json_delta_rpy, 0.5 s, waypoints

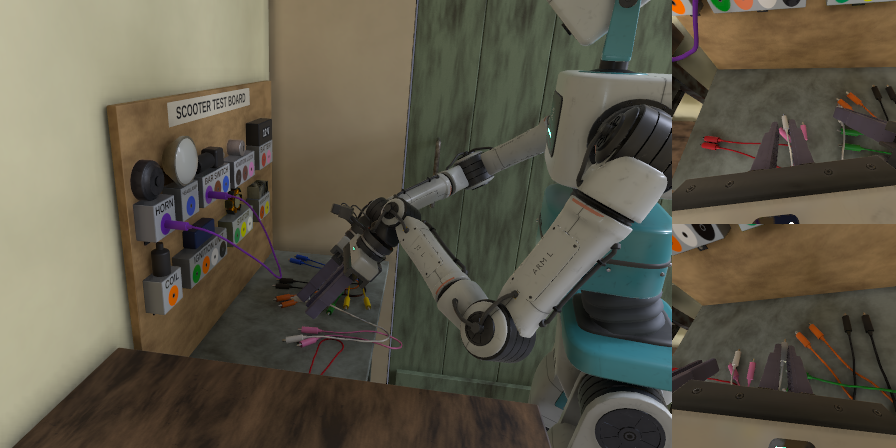R 610 0 788, 56 42 -71, 20 -91 -37, 11. L 543 113 825, 60 21 -78, 34 -94 1, 19. Base. Camera 211 958 1320, 31 -89 -33, -94 -33 3

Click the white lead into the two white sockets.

{"right": {"position": {"x": 6.6, "y": -31.9, "z": 2.3}, "rotation": {"roll": 5.9, "pitch": 1.2, "yaw": 0.0}, "grip": 0.00}, "left": {"position": {"x": 25.7, "y": 4.9, "z": -41.4}, "rotation": {"roll": 0.9, "pitch": -0.6, "yaw": 4.3}}, "base": {"forward": 0.1, "left": 0.1, "turn_left": 0.0}}
